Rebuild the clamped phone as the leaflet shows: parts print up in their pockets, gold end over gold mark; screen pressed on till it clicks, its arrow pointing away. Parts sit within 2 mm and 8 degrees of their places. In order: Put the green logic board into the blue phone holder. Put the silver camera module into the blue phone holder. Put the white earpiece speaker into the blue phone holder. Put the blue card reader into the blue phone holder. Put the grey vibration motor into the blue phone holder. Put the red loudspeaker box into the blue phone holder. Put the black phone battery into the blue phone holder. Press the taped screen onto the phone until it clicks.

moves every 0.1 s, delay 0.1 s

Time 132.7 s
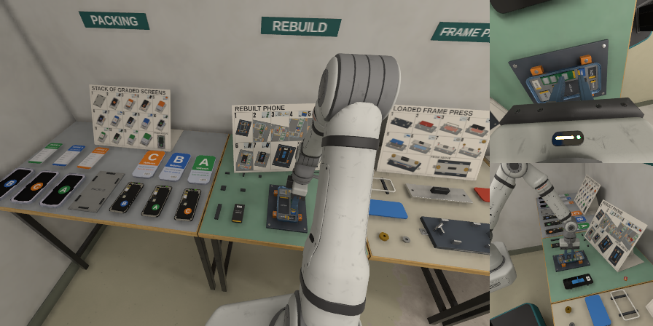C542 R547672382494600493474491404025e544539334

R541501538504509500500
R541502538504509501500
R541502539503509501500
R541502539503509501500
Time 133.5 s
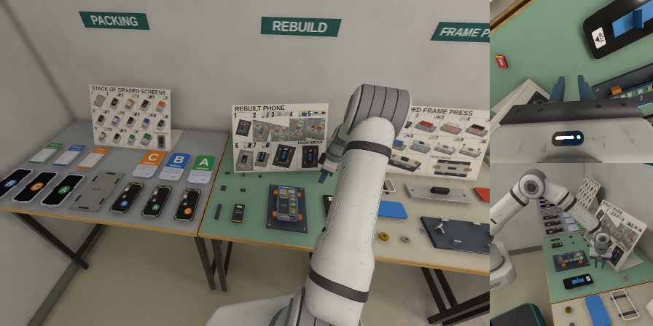C542 R582673415490599504449498414025e563559347

R541502538504509502500
R540502537504509502500
R537503534503508502500
R526506525502505501500
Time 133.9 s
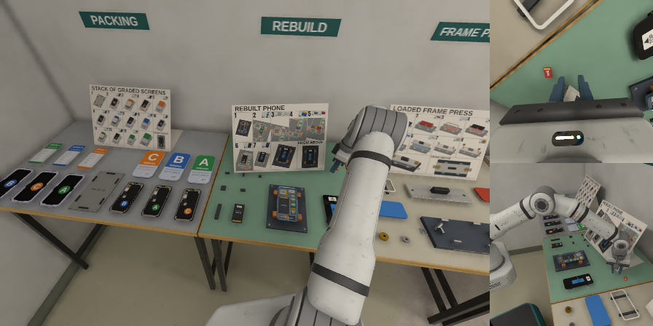C542 R599674432487599509439499421025e572576353

R515509514501503500500
R506506506
hold
R500500500501500500500
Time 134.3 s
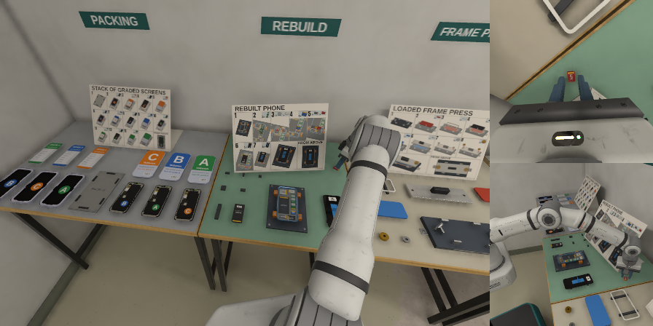C542 R604677437487599510435499424025e575583354

hold
hold
hold
hold
R498505501
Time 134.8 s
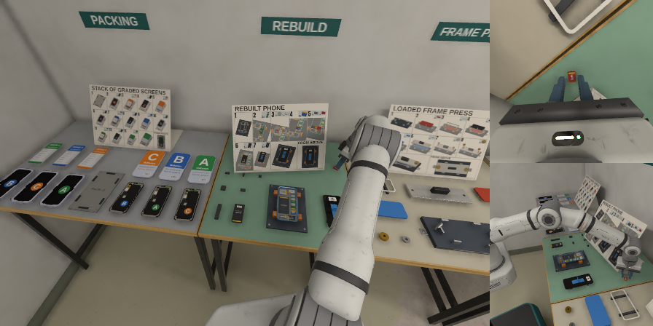C542 R604677437487598511435500424025e575583354

R497511501500501500500
R497512501
R499509500
hold
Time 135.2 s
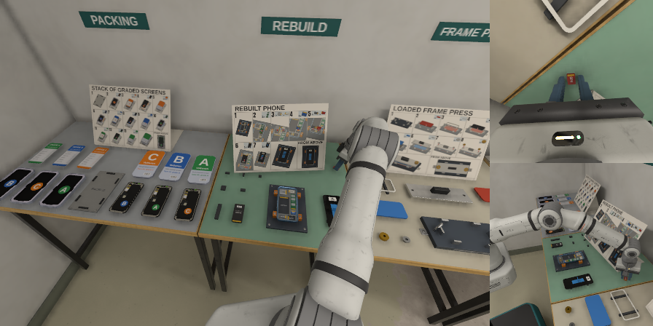C542 R603681438487598511435500424025e574585355

hold
hold
R500500500500500500488
hold
hold
